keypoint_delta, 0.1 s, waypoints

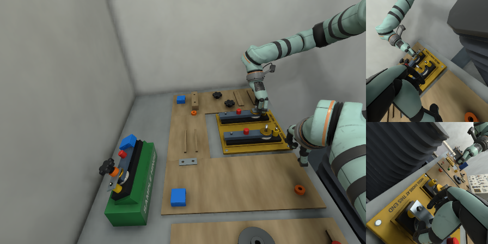R 249 458 633, 2 100 0, -1 0 -100, 18, tips 14 18 91, 14 60 91, 6 37 53. L 245 402 351, 1 100 0, -2 0 -100, 30, tips 13 -10 91, 13 -69 91, 5 -36 62. Base. Camera 501, -7 60 79, 99 11 0

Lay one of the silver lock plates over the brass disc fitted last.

R500500500500500504500500495t499497500i499503500m500499507 L499501500500499495501499504t500500500i500500500m500499498 B500500500
